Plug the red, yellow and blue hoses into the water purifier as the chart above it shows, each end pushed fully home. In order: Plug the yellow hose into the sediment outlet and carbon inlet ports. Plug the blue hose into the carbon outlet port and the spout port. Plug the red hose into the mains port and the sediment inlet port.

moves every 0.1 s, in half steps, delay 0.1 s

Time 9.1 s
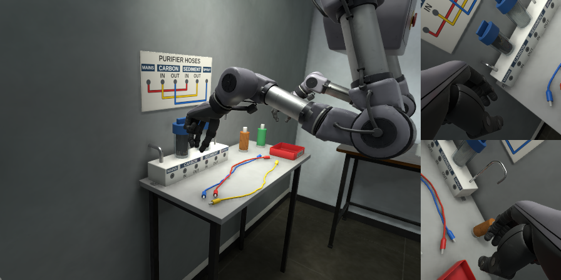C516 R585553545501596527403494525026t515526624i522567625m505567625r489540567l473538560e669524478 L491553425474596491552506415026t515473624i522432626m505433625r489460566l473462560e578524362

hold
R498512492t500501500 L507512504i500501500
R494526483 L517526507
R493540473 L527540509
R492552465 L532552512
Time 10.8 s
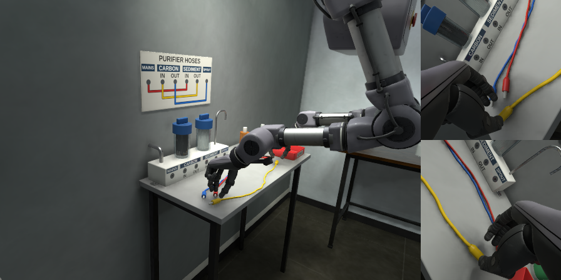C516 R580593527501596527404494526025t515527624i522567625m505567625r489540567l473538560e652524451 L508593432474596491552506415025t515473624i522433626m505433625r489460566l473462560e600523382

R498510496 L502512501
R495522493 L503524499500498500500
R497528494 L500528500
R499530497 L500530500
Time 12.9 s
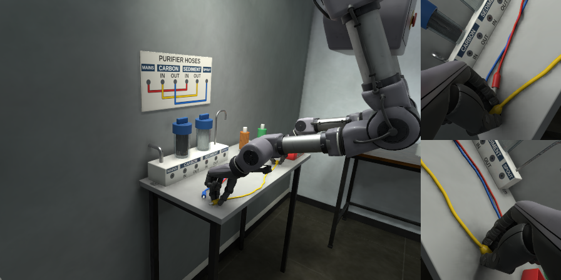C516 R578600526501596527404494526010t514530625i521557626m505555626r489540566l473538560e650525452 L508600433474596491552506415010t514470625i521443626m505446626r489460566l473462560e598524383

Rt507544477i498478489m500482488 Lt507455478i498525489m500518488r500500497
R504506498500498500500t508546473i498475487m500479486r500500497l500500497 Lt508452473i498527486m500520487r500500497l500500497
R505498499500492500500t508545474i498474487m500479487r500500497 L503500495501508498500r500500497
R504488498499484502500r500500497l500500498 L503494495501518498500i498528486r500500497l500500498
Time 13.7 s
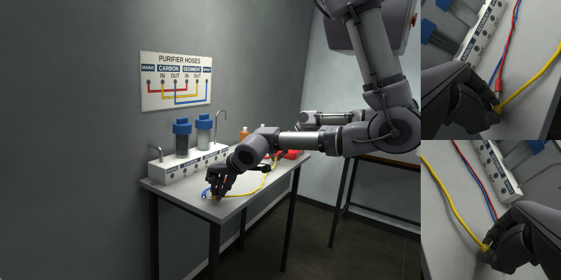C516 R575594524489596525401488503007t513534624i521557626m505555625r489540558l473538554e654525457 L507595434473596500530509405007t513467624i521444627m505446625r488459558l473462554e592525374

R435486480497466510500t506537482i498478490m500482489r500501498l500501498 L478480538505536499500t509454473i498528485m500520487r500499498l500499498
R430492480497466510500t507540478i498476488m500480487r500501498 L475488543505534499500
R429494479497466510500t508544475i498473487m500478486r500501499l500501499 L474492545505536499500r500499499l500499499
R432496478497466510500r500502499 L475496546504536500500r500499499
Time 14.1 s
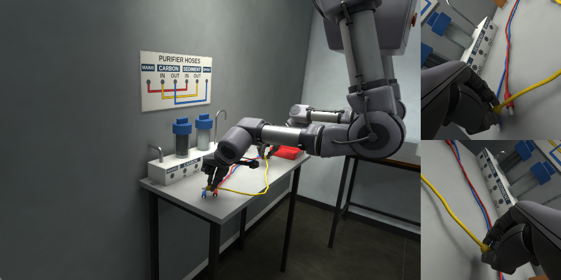C516 R560592520477596519404482478007t513534624i521557626m505555625r488542556l472539552e646529462 L502592443475596511504512401006t512467624i521445626m505446625r488458556l472461552e580528374

R431500476497466510500l500501499 L476498544506536501500
R431500476497466510500 L476500544507534500500
R429500475497466510500 L474502545505534499500
R432502478498466508500 L475502546505536499500
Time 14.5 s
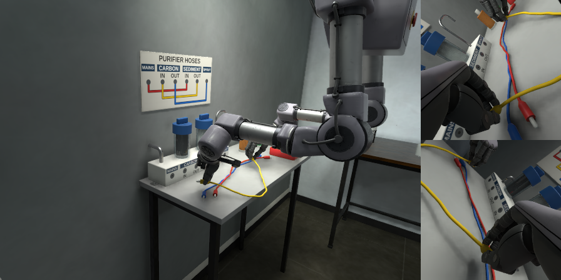C516 R544592514467594510415475455007t513534624i521557626m505555625r488543555l472540551e634532468 L497592453478595521478516404006t512467624i521445626m505446625r488457555l472460551e566532379

R432504478498466508500 L477504547505536499500
R432504478497468510500 L474504545504534500500
R434504482497468510500 L473504542504534500500
R438504487498466508500 L475504539504534500500t511454474l500499499
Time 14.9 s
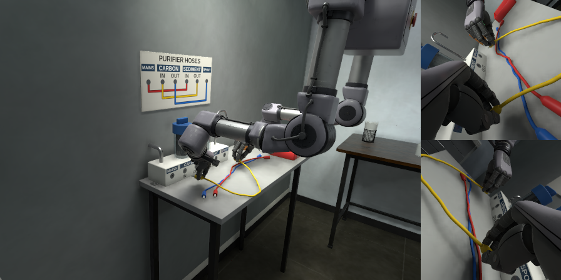C516 R529593509460592499430469435007t513534624i521557626m505555625r488543555l472540551e620532475 L492593463485594529453519414006t512467624i521445626m505446625r488457555l472460551e551533389

R445506495498466508500 L475504531504534500500
R452506502497468510500 L475506523503534499500
R465504508498474508500 L481504517503530499500
R478504510497480505500 L487502511503522499500
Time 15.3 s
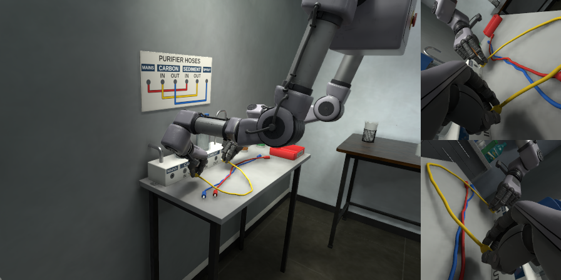C516 R518593508455589488449464422007t513534624i521557626m505555625r488543555l472540551e607530487 L487593469493593535433521429006t513467624i521445626m505446625r488457555l472459550e538530399

R491504507499488502500t509541477i498475487m500479487 L495502504t510456476i498527486m500519488
Rt508534484i498479490m500483490 L497502501500504500500t509463482i498523489m500515491r500499500
Rt507532486i498480491m500484491 Lt508465484i498522490m500514492
Rt506533485
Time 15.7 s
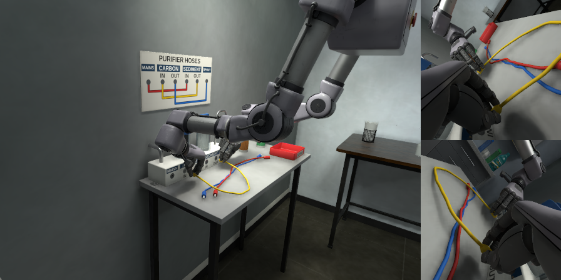C516 R517594509455588485454463419007t514534624i521557626m505555625r488543555l472540551e604529491 L486594470495593536430522433007t514467625i521444626m505446625r488457555l472459550e535529401

hold
hold
hold
R499498502498500499500 L499498502
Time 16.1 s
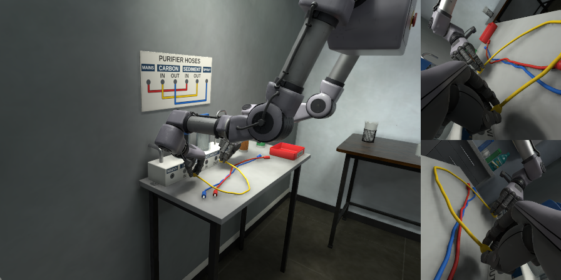C516 R517594509455588485454463419007t514534624i521557626m505555625r488543555l472540551e604529491 L486594470495593536430522432007t514467625i521444627m505446625r488456555l472459550e535529401

R497496505 L496496502500498500500
R495496509499500497500 L494494503499498497500
R493498508498498496500 L493496505
R491500507 L491500507
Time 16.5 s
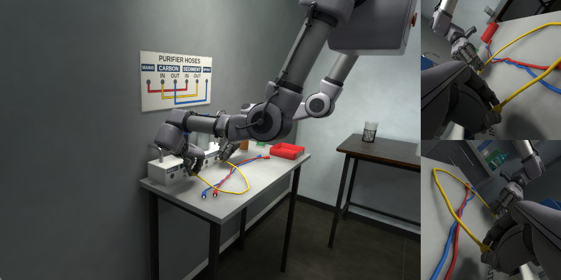C516 R516593510457589484453463420007t514534624i521557626m505555625r488543555l472540551e603528493 L485593470496593535431523432007t514467625i521444627m505446625r488456555l472459550e534529402

R491500507 L491500507
R494500506 L493500505
R491500507 L491500507
R490500508 L489500510
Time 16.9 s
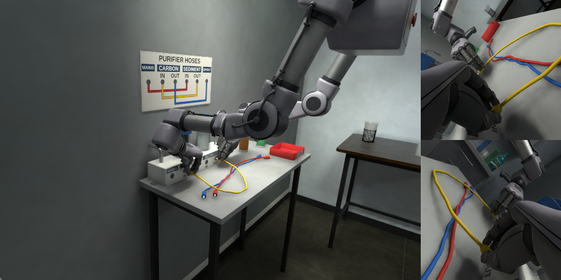C516 R515593511458589483454463420007t514534624i521557626m505555625r488543555l472540551e601528495 L484593472496593535431523432007t514467625i521444627m505446625r488456555l472459550e532528403

R485498514t506535484i498478490 L484498511t506463483i498524489m500515492
R481496521t507539480i498476488m500481489 L476496514t507459480i498527487m500517490
R477494528502502501500t507542477i498474486m500479487 L468494516t507456476i498529485m500519489
R476494530t508544475i498473485m500478486 L468492516t508455474i498530484m500520488
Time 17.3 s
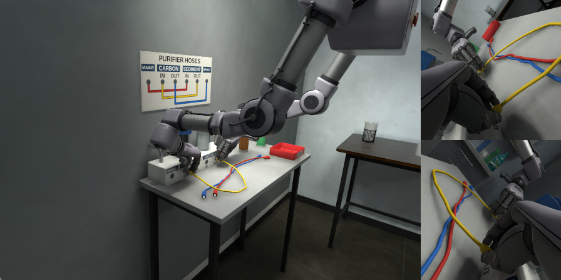C516 R514593513458589482454462420007t514534624i521557626m505555625r488543555l472540551e598526497 L482593472497594535431523432007t515466625i521443627m505446625r488456555l472459550e529527406

R474492533 L462492517t507454473i498529485m500520487
R472490537t507544474i498474487m500478487 L460490521
R470490536 L459490522
R470490536
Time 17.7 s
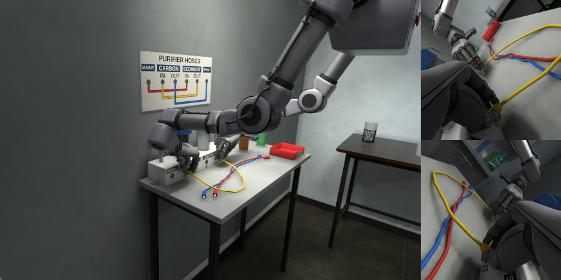C516 R514593513459589481454462420007t514536624i521559626m505557625r488543555l472540551e596525500 L481593472498594535430524432006t515464624i521441627m505444625r488456555l472459550e527525408

L462488522
hold
R474492529 L468492519
R481494521 L478492515
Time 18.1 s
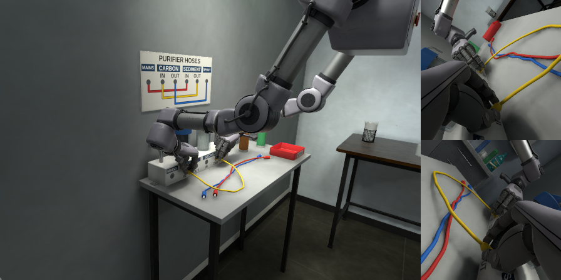C516 R513593514458589481454462420007t514537623i522560627m505558626r488543555l472540551e596525500 L480593473498594535430524432006t515463624i521441627m505443625r488456555l472459550e526525408

R488494512 L487494511
R493496505 L495496509
R495498501 L501498505
R497498501
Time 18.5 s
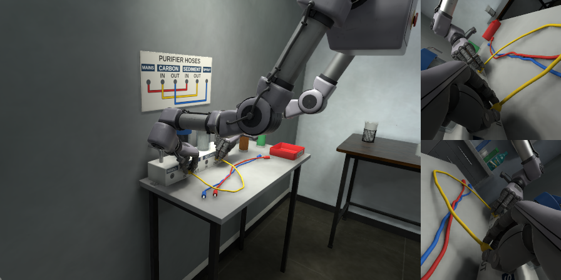C516 R513593514458589483454463420006t513537623i521559626m505557626r488543555l472540551e598526497 L481593473496594535430523432006t514464624i521442627m505444625r488456555l472459550e529527406

R496498502
hold
Rt508539479i498475489m500479488
Rt506532485i498480492m500483491 Lt506466483i498523490m500517491
R500500500t502512496i499493498m500494497 L501500503t502487496i499508497m500506497
R503502499t499500500i500501500m500501500 L501502498t500501500i500499500m500499500
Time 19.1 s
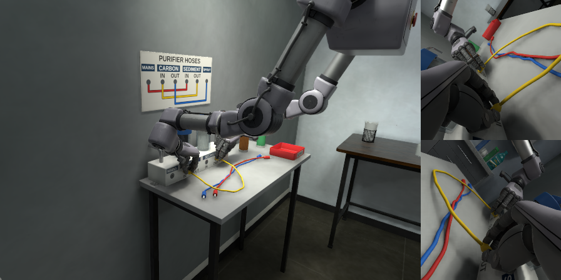C516 R513593513457589484453463420007t513536624i521559627m505557626r488543555l472540551e599527497 L481593473496594535431523432007t514464624i521442627m505444625r488456555l472459550e530527405

hold
Rt500500499i500501500
Rt500500499m500500499 Lt500500499i500500499m500500499
Rt500498499i500502499m500502499 L501500498t500502499i500498499m500498499
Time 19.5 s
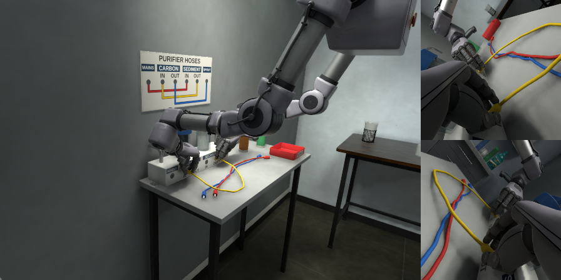C516 R513593513457589484453463420012t513534624i522561627m505559626r488543555l472540551e599527496 L481593473496593536431523432011t514467624i522439627m505442626r488456555l472459550e530527405

R504496498t501494500i501506498m500506499r500499503l500499502 L504496498t501505500i501493499m500493500r500501503l500501502
R505490496t502492501i501508499m500510500r500499505l500499504 L504492498500498500500t501508500i501491498m500490500r500501505l500501504
R506484494501506498500t502493501r500499505l500499504 L506486497500490500500t501508500i501492499m500490500r500501505l500501504
R507478495502512497500m500504500r500499505l500499505 L507482495498482499500t501504500i500497500m500495500r500501505l500501505
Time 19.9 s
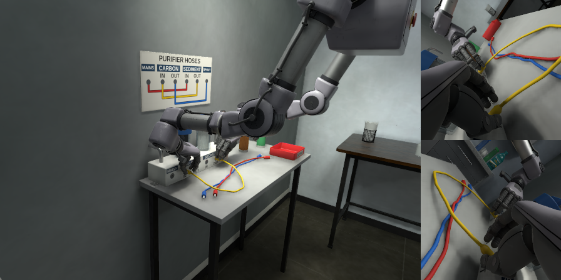C516 R514592513457589484453463420026t514527624i522568625m505567625r488542559l473539554e601528494 L482592472495593535432523431025t514473624i522432625m505433625r488457559l472460553e532528403

R516474493500518496500r500499505l500499504 L511478490496472500500m500499500r500501505l500501504
R522472494501522494500r500498504l500499504 L512476488496464500500r500502504l500501504
R529476498503524495500 L512476484498462499500r500501503l500501502
R533480503503524495500r500499501 L510478478498462499500
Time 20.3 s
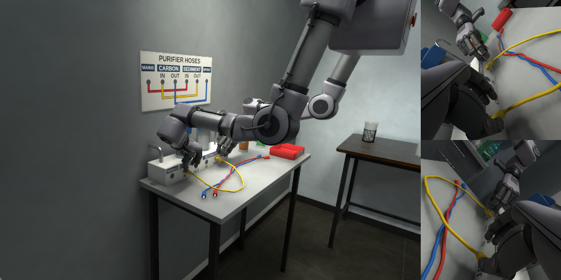C516 R518586512459591491440466427030t515525624i522570626m505569625r489540565l473538559e609531484 L484587470488594531449521416030t515476624i522430626m505431625r489459565l473462559e543531395

R536484505501524494500 L511482474497462498500r500500501
R537486508501524494500 L513486473496462500500
R538488511503522495500 L512488472496464500500
R538490515504524493500 L510490471497462501500l500500501
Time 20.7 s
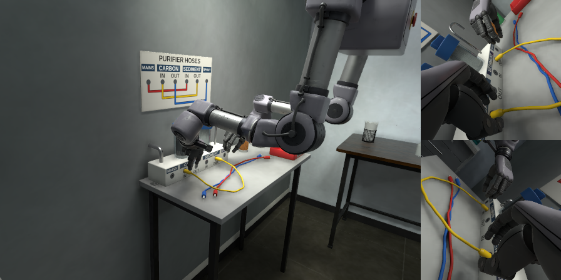C516 R526583514462593500427470439030t515524624i522570626m505569625r489540566l473538559e618532476 L486583464481595524475519405030t515476624i522430626m505431625r489460566l473462559e555533388

R537492517502524492500 L508492470497462501500
R534492517502524492500 L509492468496462500500
R534492522504524493500 L507492469497462498500
R532492524503524495500 L505492468497460498500
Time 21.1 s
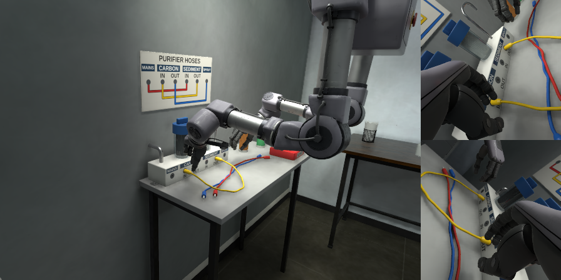C516 R534581518468594508415475453030t515524624i522570626m505569625r489540566l473538559e624532471 L487581457476596515503516401030t515476624i522430626m505431625r489460566l473462560e567532384

R531494525503524495500 L505494468496462500500
R530494527502524492500 L507496469496462500500
R529496526502524492500 L507496469496462500500
R528496528504526493500 L505496468496460500500
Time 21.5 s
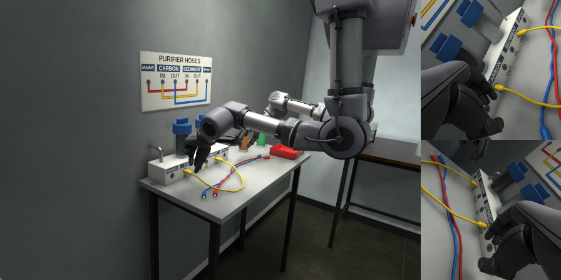C516 R541579524475596515407480468030t515524624i522570626m505569625r489540566l473538559e629532468 L488580450474597506531514406030t515476624i522430626m505431625r489460566l473462560e577531385

R529496529504526493500 L503496467496460500500
R529496529504524493500 L503496467496462500500
R528500528501524494500 L501498466494462499500
R527502530503524495500 L501502466494462499500
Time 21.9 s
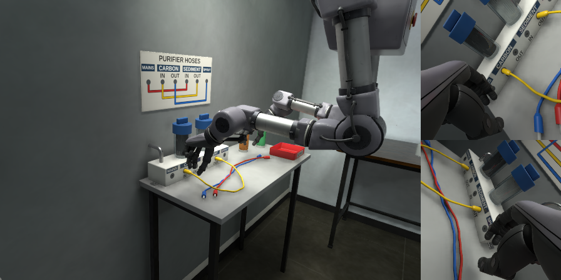C516 R547579530483596521402485486030t515524624i522570626m505569625r489540566l473538559e632532466 L489579442475597495557511419030t515476624i522430626m505431625r489460566l473462560e586529388

R526504527504524493500 L499508467496462500500
R524508526502524492500 L495512469496460500500
R517514519502524492500 L493514480496460500500
R510518515504522493500 L493516491496464500500
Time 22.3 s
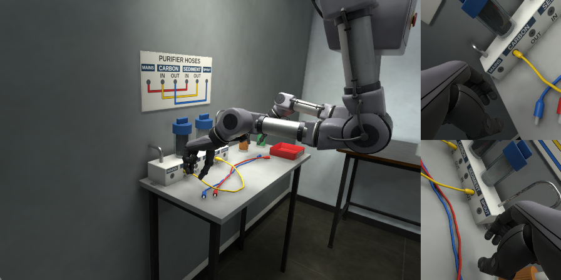C516 R553580536492597524401490504030t515524624i522570626m505569625r489540566l473538559e633531465 L489580434479597486579508439030t515476624i522430626m505431625r489460566l473462560e589529391

R507516509503520495500 L497514498496470500500
R504512505502516497500 L501510503497480501500
L502506504498492499500
R500502500
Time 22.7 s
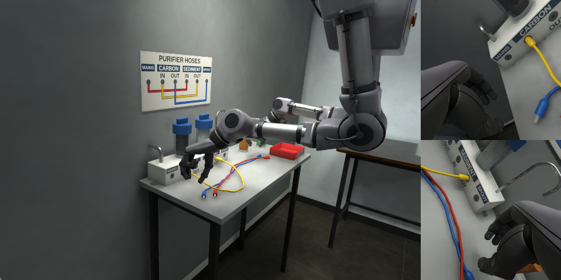C516 R555583538498596527402494517030t515524624i522570626m505569625r489540566l473538559e631531463 L489583434482596480589507454030t515476624i522430626m505431625r489460566l473462560e589529395

L500500500500500500500
hold
hold
B500491500
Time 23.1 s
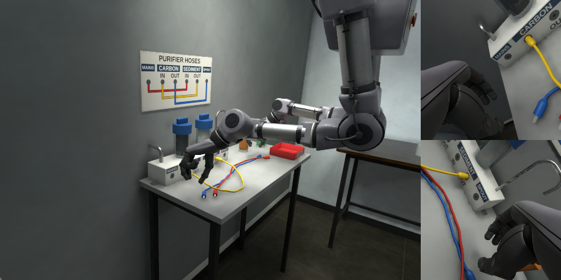C516 R555583538498596527402494517030t515524624i522570626m505569625r489540566l473538559e631531463 L489583434483596480589506455030t515476624i522430626m505431625r489460566l473462560e589529395

B500478500
B500470500
B500474500
B500486500
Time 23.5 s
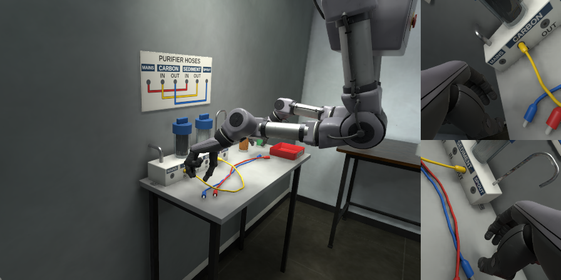C516 R561583546498596527402494517030t515524624i522570626m505569625r489540566l473538559e637531471 L495583442483596480589506454030t515476624i522430626m505431625r489460566l473462560e595529404

hold
hold
hold
hold
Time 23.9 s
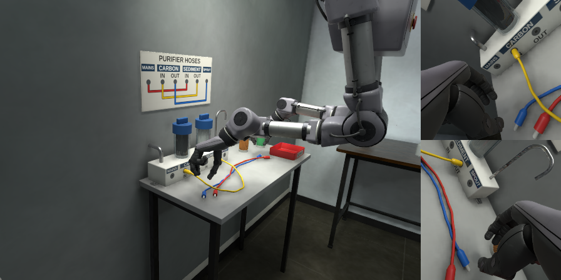C516 R561583547498596527402494517030t515524624i522570626m505569625r489540566l473538559e638531471 L495583443483596479589506454030t515476624i522430626m505431625r489460566l473462560e596529404

hold
hold
R498512499 L502510504
R497522498 L502516504
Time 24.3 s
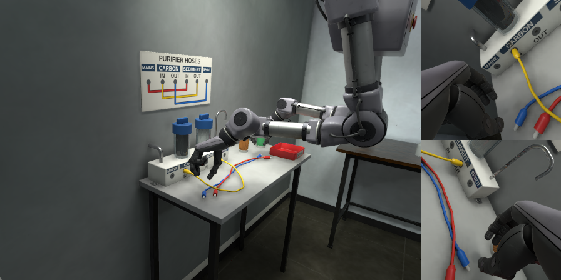C516 R561583547498596527402494517030t515524624i522570626m505569625r489540566l473538559e638531471 L495583443483596480589506454030t515476624i522430626m505431625r489460566l473462560e596529404

R499518497 L501510503
hold
hold
hold
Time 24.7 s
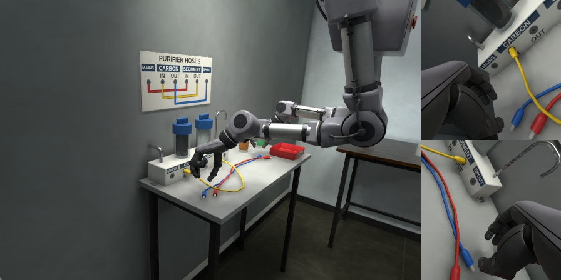C516 R561586546498596527402494517030t515524624i522570626m505569625r489540566l473538559e638531471 L496585443483596480589506454030t515476624i522430626m505431625r489460566l473462560e596529404

R499514502 L501514498
R499528502 L499530497500498500500
R500534500 L500538500
R500538500 L502542504500498500500
